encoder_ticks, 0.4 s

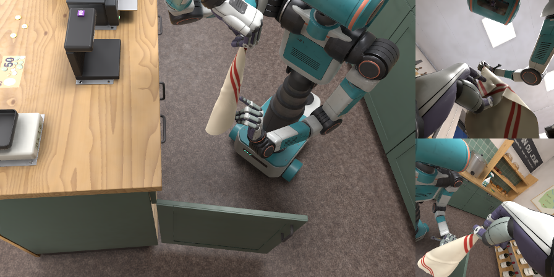R joints 110 24 -41 76 126 -108 -33, 462 -61 1193, -6 16 -99, -36 92 17, 0, tips 34 46 118, 21 49 119, 5 32 96, -9 29 92, -21 31 87. L joints 8 -1 -21 105 157 -57 -132, 434 -55 910, 45 -78 43, 21 -37 -90, 14, tips 15 -32 122, 21 -90 123, 6 -32 96, -9 -31 95, -17 -30 86. Torso joints 241. Camera 1000 205 1769, -43 -25 -87, -64 76 9
3299,2324,1580,2910,3484,816,1674,0,34,46,118,21,49,119,5,32,96,-9,29,92,-21,31,87,2138,2033,1804,3239,3839,1404,541,14,15,-32,122,21,-90,123,6,-32,96,-9,-31,95,-17,-30,86,241

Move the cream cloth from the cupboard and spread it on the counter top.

3299,2324,1580,2910,3484,816,1674,0,32,49,118,21,46,118,5,32,96,-9,29,92,-22,31,87,2137,2033,1804,3244,3837,1409,544,13,15,-33,122,21,-89,123,6,-32,97,-9,-29,92,-17,-32,88,241
